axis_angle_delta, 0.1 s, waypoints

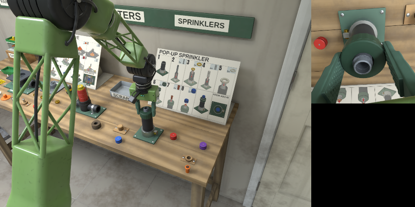R 696 68 126, 0 0 -100, -23 97 0, 58. Base. Camera 23 -414 799, 67 43 -60, 50 -86 -6

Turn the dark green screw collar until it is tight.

position: 0.0 0.0 0.2; rotation: 0.00 0.00 -1.00 11.6; gripper: 4.8
base: 0.0 0.1 0.0
